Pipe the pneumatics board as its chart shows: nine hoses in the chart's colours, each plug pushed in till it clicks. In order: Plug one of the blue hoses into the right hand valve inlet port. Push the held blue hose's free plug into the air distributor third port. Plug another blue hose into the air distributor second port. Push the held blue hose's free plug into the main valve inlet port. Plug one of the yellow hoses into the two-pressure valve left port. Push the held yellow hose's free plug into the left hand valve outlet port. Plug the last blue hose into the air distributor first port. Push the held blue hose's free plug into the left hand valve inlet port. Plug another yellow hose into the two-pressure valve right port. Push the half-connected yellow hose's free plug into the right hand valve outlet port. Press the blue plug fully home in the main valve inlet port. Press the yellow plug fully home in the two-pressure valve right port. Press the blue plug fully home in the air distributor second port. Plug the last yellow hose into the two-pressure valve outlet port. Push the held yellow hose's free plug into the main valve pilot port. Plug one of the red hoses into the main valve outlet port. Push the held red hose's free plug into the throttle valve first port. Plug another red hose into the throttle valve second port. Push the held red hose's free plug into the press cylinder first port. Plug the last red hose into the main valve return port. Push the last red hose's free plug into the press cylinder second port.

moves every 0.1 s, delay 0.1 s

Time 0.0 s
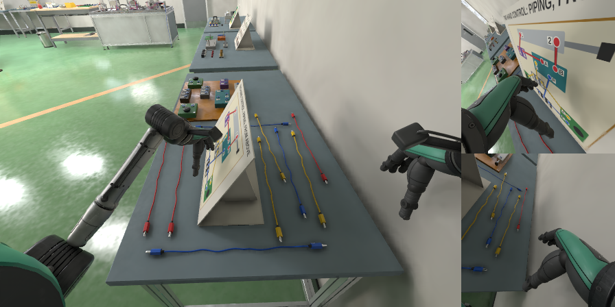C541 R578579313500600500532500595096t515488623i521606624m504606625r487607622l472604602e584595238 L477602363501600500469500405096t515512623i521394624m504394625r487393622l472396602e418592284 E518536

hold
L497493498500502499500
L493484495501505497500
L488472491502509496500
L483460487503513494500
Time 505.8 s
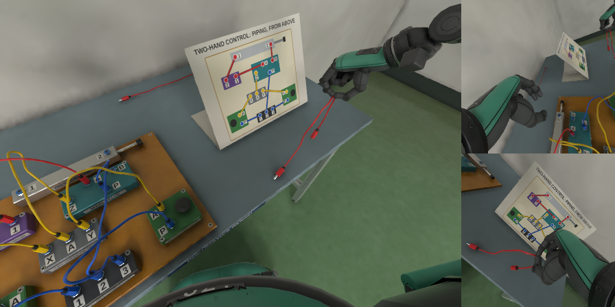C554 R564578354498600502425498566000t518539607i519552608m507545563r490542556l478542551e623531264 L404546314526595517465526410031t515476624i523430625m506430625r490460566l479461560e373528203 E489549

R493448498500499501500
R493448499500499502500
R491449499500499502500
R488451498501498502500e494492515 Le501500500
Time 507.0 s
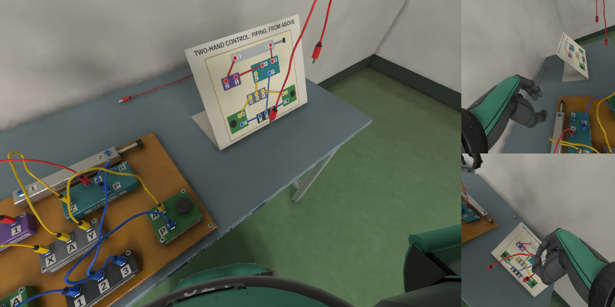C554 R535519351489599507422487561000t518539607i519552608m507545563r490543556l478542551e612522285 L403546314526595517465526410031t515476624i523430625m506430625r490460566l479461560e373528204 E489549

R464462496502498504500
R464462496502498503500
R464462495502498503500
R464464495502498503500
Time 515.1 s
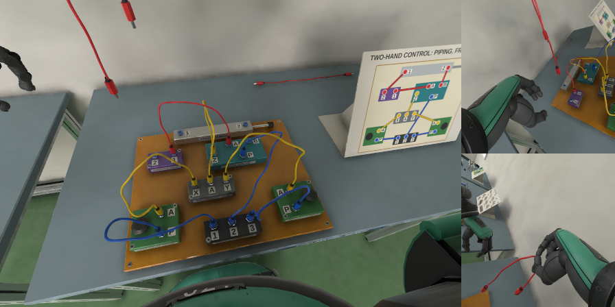C554 R449502343466592520420460545000t518539607i519552608m507545563r490543556l478542551e562503310 L412555323527596505455518413031t515476624i523430625m506430625r490460566l479461560e371530219 E489549

R499539499e510513503 L531531532492512501500
R499539499500499499500 L531531532492511501500
R499539499 L531531531492510500500e517508552
R499540499 L529533527493509500500
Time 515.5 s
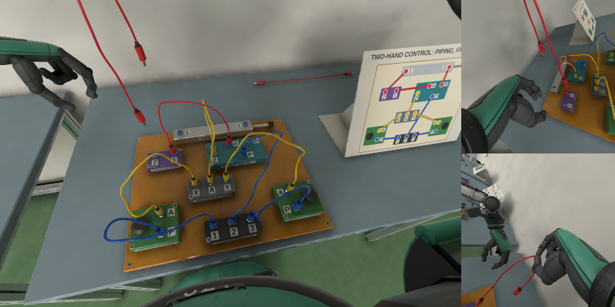C554 R449519342466592520419461544000t518539607i519552608m507545563r490543556l478542551e566509312 L426568336526596487439506421031t515476624i523430625m506430625r490460566l479461560e374534244 E489549

R499538499 L523538515496507501500
R499536499500500499500 L516543503498504501500
R499527498 L509536497
R499517498 L505526495
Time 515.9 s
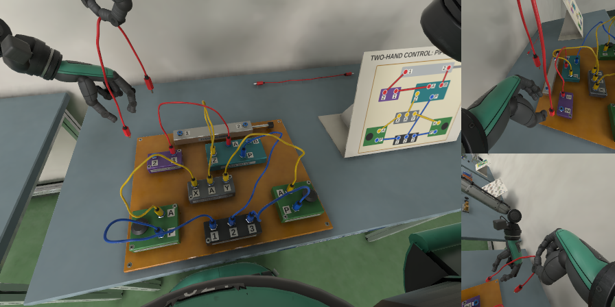C554 R448537342467592520419461544000t518539607i519552608m507545563r490543556l478542551e568517313 L436586343523594477431499428031t515476624i523430625m506430625r490460566l479461560e381540258 E489549

R500509499 L503514496
hold
hold
hold
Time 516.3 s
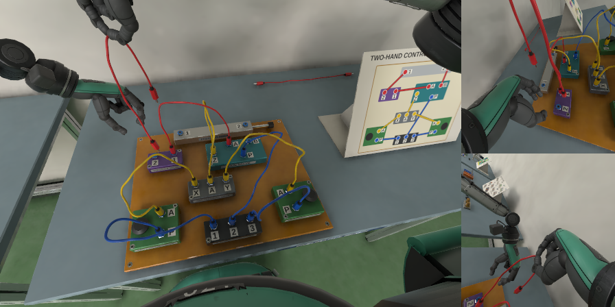C554 R448541342467592520419461543000t518539607i519552608m507545563r490543556l478542551e569519314 L438593342523595477431500428031t515476624i523430625m506430625r490460566l479461560e381543258 E489549

hold
hold
R499499500
L499499500
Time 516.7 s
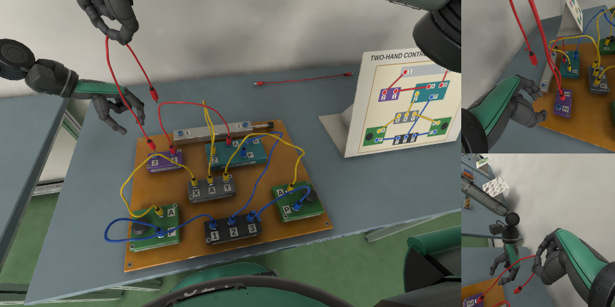C554 R448541342467592520419461544000t518539607i519552608m507545563r490543556l478542551e569519314 L438593342523595477431500428031t515476624i523430625m506430625r490460566l479461560e381543257 E489549

hold
hold
hold
hold
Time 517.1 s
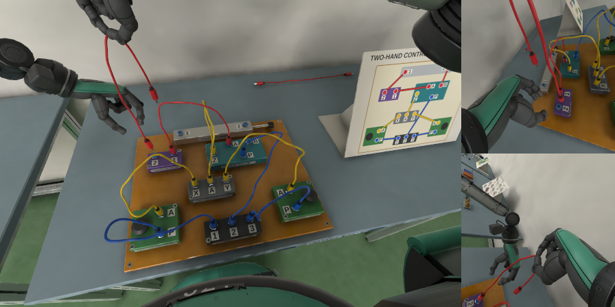C554 R448541342467592520419461544000t518539607i519552608m507545563r490543556l478542551e568519314 L438593342523595477431500428031t515476624i523430625m506430625r490460566l479461560e381543257 E489549

R500500500
hold
hold
hold
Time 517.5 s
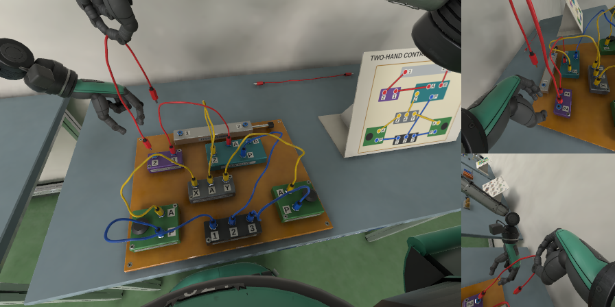C554 R448541342467592520419461544000t518539607i519552608m507545563r490543556l478542551e568519314 L438593342523595477431500428031t515476624i523430625m506430625r490460566l479461560e381543257 E489549

hold
hold
hold
hold
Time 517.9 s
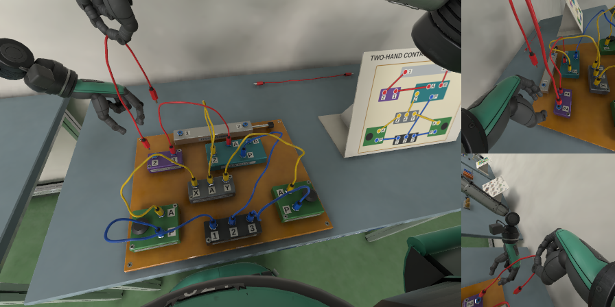C554 R448541342467592520419461544000t518539607i519552608m507545563r490543556l478542551e568519314 L438593342523595477431500428031t515476624i523430625m506430625r490460566l479461560e381543257 E489549

hold
hold
hold
hold
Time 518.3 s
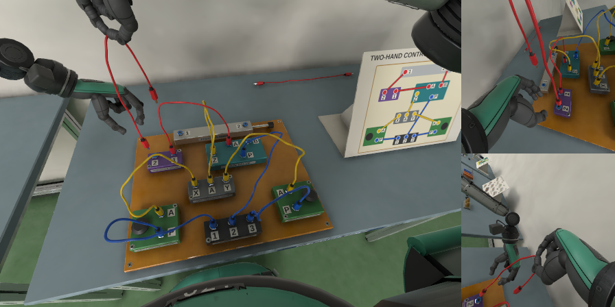C554 R448541342467592520419461544000t518539607i519552608m507545563r490543556l478542551e568519314 L438593342523595477431500428031t515476624i523430625m506430625r490460566l479461560e381543257 E489549

hold
hold
L505504495
L510509489499500499500
L514512486e497501494
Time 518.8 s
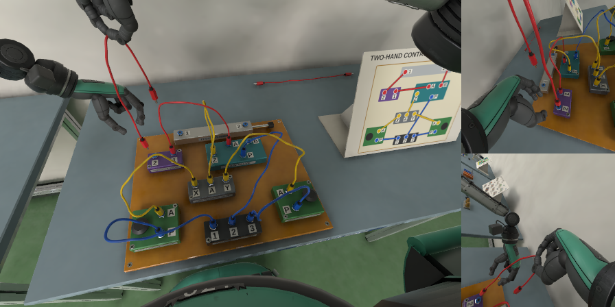C554 R448541342467592520419461544000t518539607i519552608m507545563r490543556l478542551e568519314 L439593341523595477431500428031t515476624i523430625m506430625r490460566l479461560e381543257 E489549

L515511485e497500494
L513508488e498501496
L509505492500500499500e498501496
L504502496
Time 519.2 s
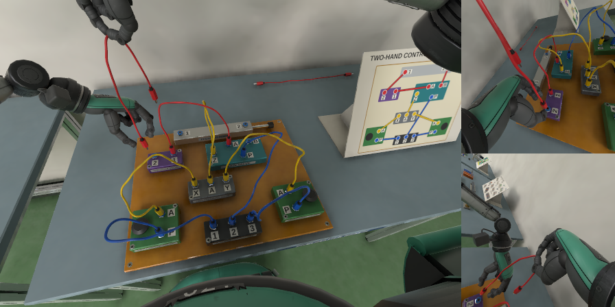C554 R448541342467592520419461543000t518539607i519552608m507545563r490543556l478542551e568519314 L444598335524594476431500428031t515476624i523430625m506430625r490460566l479461560e379544255 E489549

hold
hold
L501501497t500496500i500504500m500505500
L501501496
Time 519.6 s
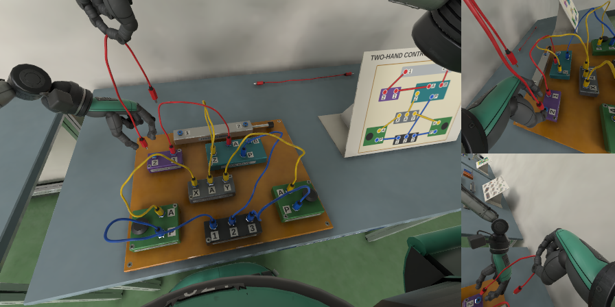C554 R448541342467592520419461544000t518539607i519552608m507545563r490543556l478542551e568519314 L445599334525594476431500428031t515476624i523430625m506430625r490460566l479461560e379544254 E489549

L501501497i500504500m500505500
Lt500497500i500504500m500505500
Li500504500m500505500
Lt499497500i500504500m500505500
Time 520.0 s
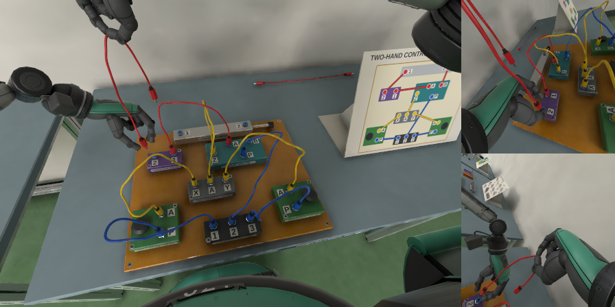C554 R448541342467592520419461544000t518539607i519552608m507545563r490543556l478542551e568519314 L446599333525594476431500428020t516471624i523436625m506437625r490460566l479461560e379544253 E489549

Lt499497500i500504500m500505500
Lt500497500i500504500m500505500
Lt500497500i500504500m500505500
Lt500497500i500504500m500505499
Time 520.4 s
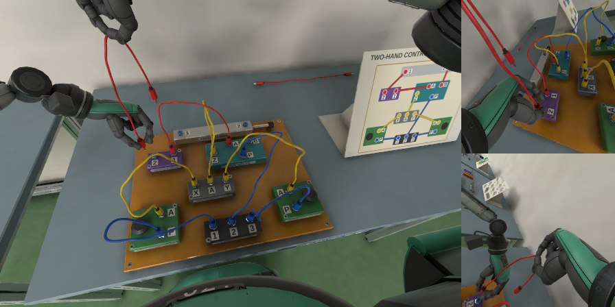C554 R448541342467592520419461544000t518539607i519552608m507545563r490543556l478542551e568519314 L446599333525594476431500428012t515468624i523441625m506443626r490460566l479461560e379544253 E489549

Lt500501500i500504500m500501499
Li500505500
Li500505500
Li500505500
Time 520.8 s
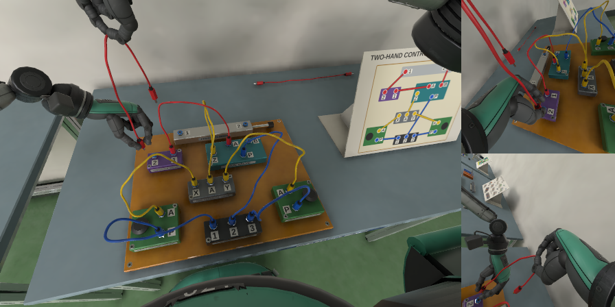C554 R448541342467592520419461544000t518539607i519552608m507545563r490543556l478542551e568519314 L446599333525594476431500428009t515469624i524446625m506444625r490460566l479461560e379544253 E489549

Lt500494499i500501499m500503499r500500499
Lt501489497i499502498m500504498r500500497l500500497
Lt500492498i499500499
Lm500505499r500500497l501500497
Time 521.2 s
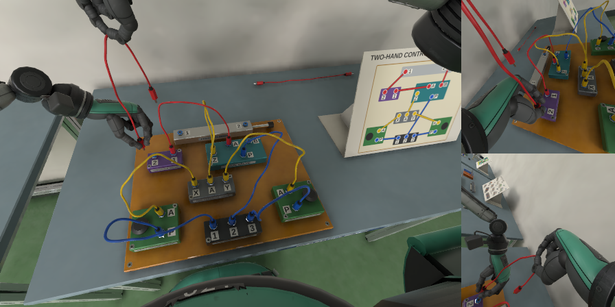C554 R448541342467592520419461544000t518539607i519552608m507545563r490543556l478542551e568519314 L446599333525594476431500428002t516464623i523449624m506445624r490460565l479461558e379544253 E489549

Lt500498500m500502500r500500497l501499498
Lt500497500i500501500r500500497l501499498
Lt500503502i501500501m500500501r499500504l500500504
R501500500 L500499500501499500500t500501502i501501501m500501502
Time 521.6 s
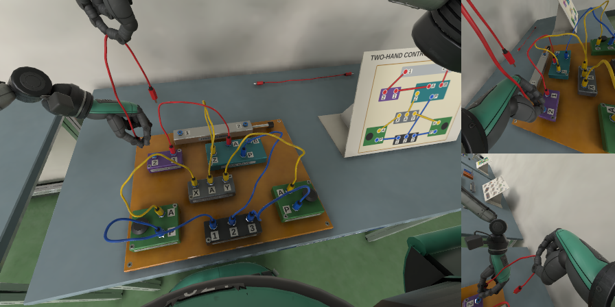C554 R448541342467592520419461544000t518539607i519552608m507545563r490543556l478542551e568519314 L446599333525594476431500428000t515460623i523449625m506448624r491460561l479460555e379544253 E489549

R503500502500499500500e502497499 L500497501503498498500t500499501m500501501
R505501504 L500497502505496496500t500496500
R506501505500499499500 L501498502508493495500t500495500
R505507503500499499500 L501504501510492495500t500497499i500502499m500502499
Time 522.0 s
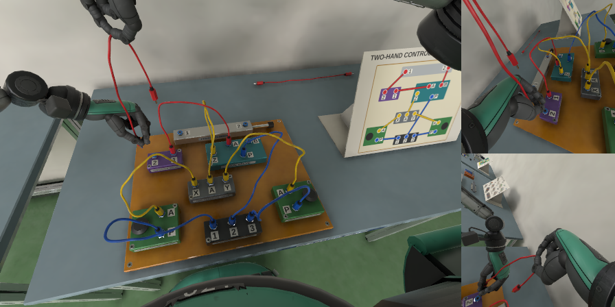C554 R449542343467592519418462543000t518539607i519552608m507545563r490543556l478542551e570519313 L446598334530594483435507425000t515460624i524449626m506449625r490460566l479461560e378544251 E489549

R504516501500499499500 L499513499509493495500t501491497i499505498m500505498r500499498l500500498
R503521499500499499500 L499517498507494495500t501485494i498508497m499508496r500500497l500500497
R503519499 L499515498505495497500t502484494i497508497m499508496l501500497
R502512500500499500500 L499509498503497498500r500500497l501500497
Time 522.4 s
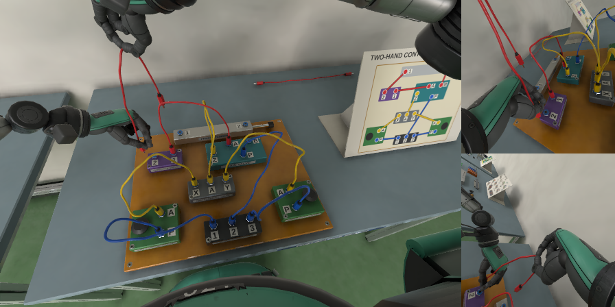C554 R451549343468593519417463541000t518539607i519552608m507545563r490543556l478542551e571522313 L446604334537593498444521420000t515457624i524450625m506451625r490460564l479460558e376546244 E489549

R501505500 L500503499502499499500t502486494i497509496m500507496r500500497
Lr500500497l500500498
Lr500500497l500500498
Li498509497r500499497l500499498
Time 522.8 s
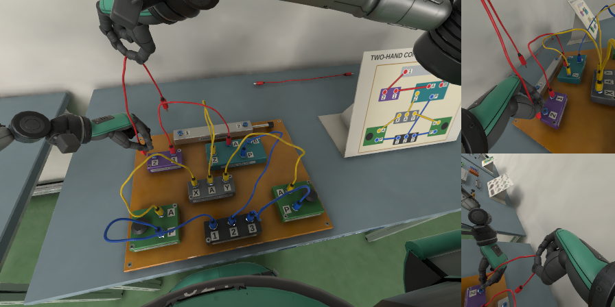C554 R451551343468593518416463541000t518539607i519552608m507545563r490543556l478542551e572523313 L446605334538592501445523420000t515457623i523451625m507452624r490460561l479460555e375547243 E489549

Lm499507497r500499497l500499498
Ll500499498
Lr500499498l500499498
L500500499t501485494
Lr500499499l500499499
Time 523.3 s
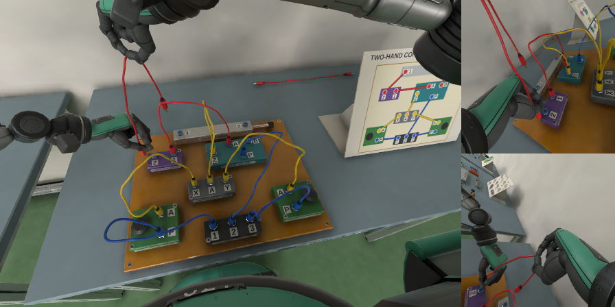C554 R451551343468593518417463541000t518539607i519552608m507545563r490543556l478542551e572523313 L446605334538592501445523420000t515458624i524452625m507452625r490459557l478459552e375547243 E489549

Lr500499499
Lr500499499
Lr500498499
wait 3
L500500500t501491497i499502499m499501498r500501502l501501501
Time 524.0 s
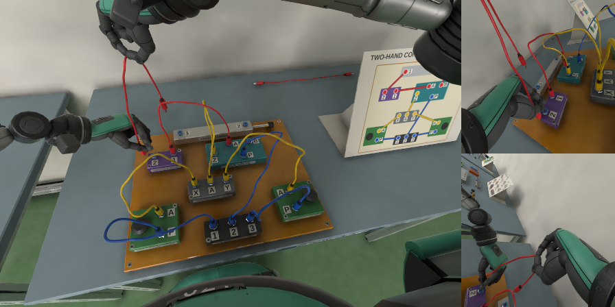C554 R451551343468593518416463541000t518539607i519552608m507545563r490543556l478542551e572523313 L446605334538592501445523420000t515458624i524452625m507452625r490457556l478458551e375547242 E489549

Lt500505500i501491501m500490501r500502506l500501503
L501500500t500516501i500481501m501483501r500502505l501503506
Lt500517501m500486501r500502507l501502507
L500500500i500486500m500488500
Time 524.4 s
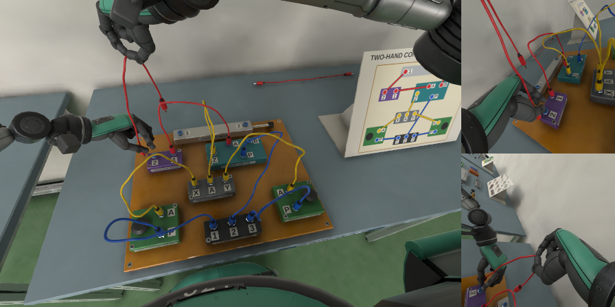C554 R451551343468593518416463541000t518539607i519552608m507545563r490543556l478542551e572523313 L446605334538592500445523420010t515466624i524442627m507440625r490459561l478460555e376547243 E489549

Li500493499r500501504l500500502
Ll500500501
hold
hold
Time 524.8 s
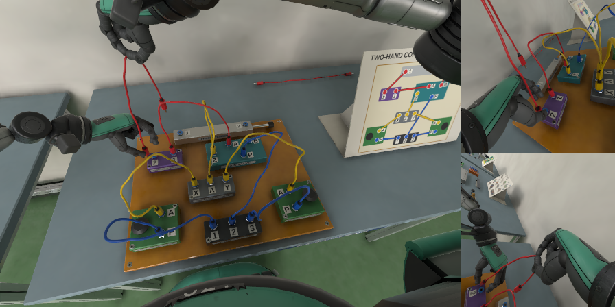C554 R451551343468593518416463541000t518539607i519552608m507545563r490543556l478542551e572523313 L446606334538592501445523420029t515475625i524432626m507432625r490460566l479461559e376547243 E489549

hold
hold
hold
hold
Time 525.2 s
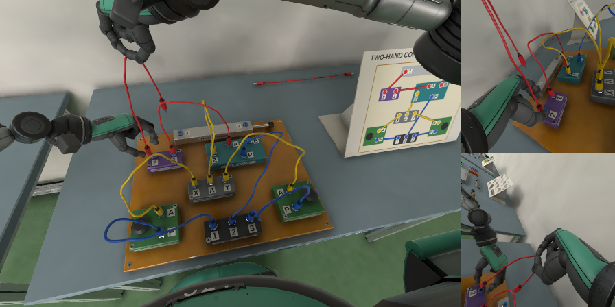C554 R451551343468593518417463541000t518539607i519552608m507545563r490543556l478542551e572523313 L446606334538592501445523420029t515475625i524431626m507432625r490460566l479461559e376547243 E489549

hold
hold
R500497499 L495494504
R500495499 L489487509
R500492499 L483480513499501500500
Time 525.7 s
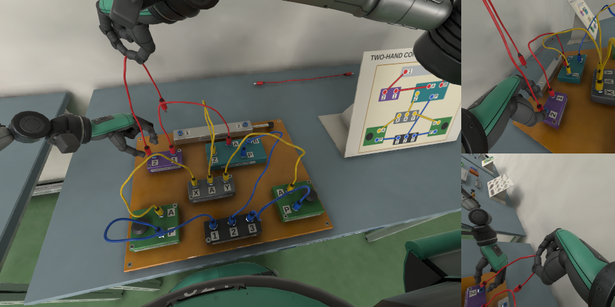C554 R451551343468593518417463541000t518539607i519552608m507545563r490543556l478542551e572523313 L445605335538592501445523420029t515475625i524431626m507432625r490460566l479461559e375547243 E489549

R499489499 L481477515498502501500
R497486499 L486480513495504503500
R496485498500501501500 L494486509493506505500
R495487497500502501500e495492500 L499492506491507507500
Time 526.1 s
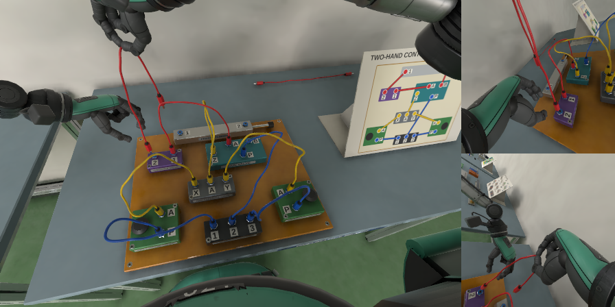C554 R451546343468593518417463541000t518539607i519552608m507545563r490543556l478542551e571521314 L438596340536593496442519421029t515475625i524431626m507432625r490460566l479461559e376545246 E489549

R495489497501502501500e495492500 L502494503490508508500
R496492497e496494500 L502495502492507506500e508493520
R497496498500501501500 L502497501494505504500
hold
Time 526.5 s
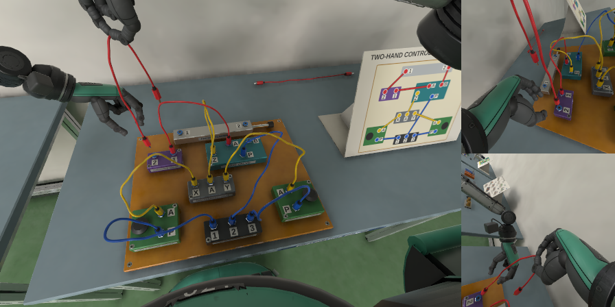C554 R449542342467592520418462543000t518539607i519552608m507545563r490543556l478542551e569518313 L438593341526595480433503426029t515475625i524431626m507431625r490460566l479461559e380543256 E489549

L500500499499501501500
hold
L500499500
hold
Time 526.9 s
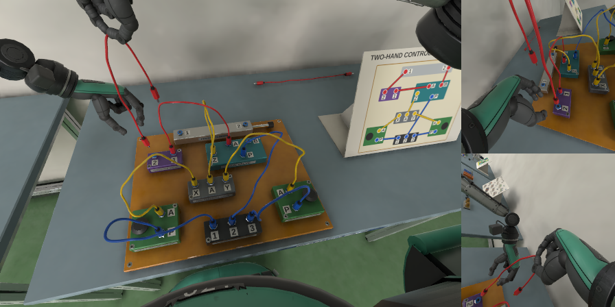C554 R448541342467592520419461543000t518539607i519552608m507545563r490543556l478542551e569518314 L438593341523594477431499428029t515475625i524431626m507431625r490460566l479461559e381542258 E489549

hold
L501500500
hold
L501500500
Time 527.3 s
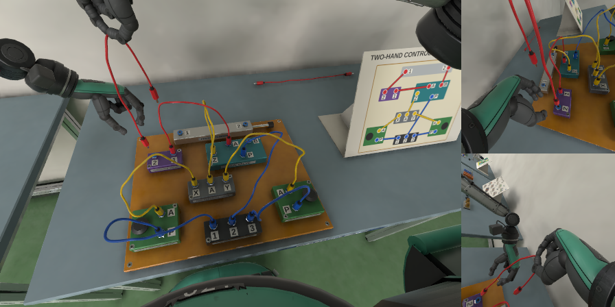C554 R448541342466592520419461543000t518539607i519552608m507545563r490543556l478542551e569518313 L438593342523594477431499428029t515475625i524431626m507431625r490460566l479461559e381542258 E489549

hold
hold
L505504496
L509509492
R500499499 L512511488500500499500
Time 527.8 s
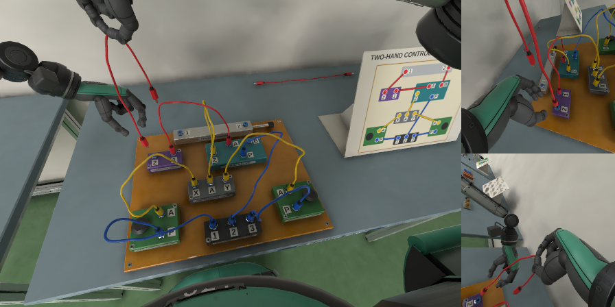C554 R448541342467592520419461543000t518539607i519552608m507545563r490543556l478542551e569518313 L440594340523594477431500428029t515475625i524431626m507431625r490460566l479461559e381542257 E489549

L514511487
L512508489
L508505492
L504502495
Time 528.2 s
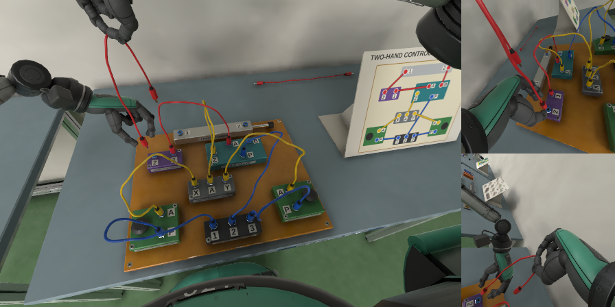C554 R448541342466592520419461543000t518539607i519552608m507545563r490543556l478542551e569518314 L445598336524594477431500428029t515475625i524431626m507431625r490460566l479461559e380544255 E489549

hold
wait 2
L500500500
Lt500495500i500504500m500503500
L498499499t500493500i500506500m500505500
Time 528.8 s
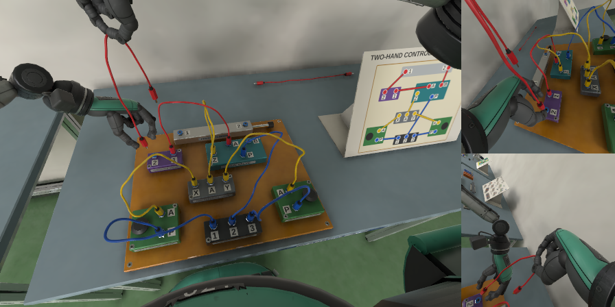C554 R448541341466592520419461543000t518539607i519552608m507545563r490543556l478542551e569518313 L445599335524594477431500428029t515475625i524431626m507432625r490460566l479461559e380544254 E489549

L496498499i500506500
Lt500494500i500506500m500505500
Lt500495500i500506500m500505500
Lt500495500i500506500m500505500
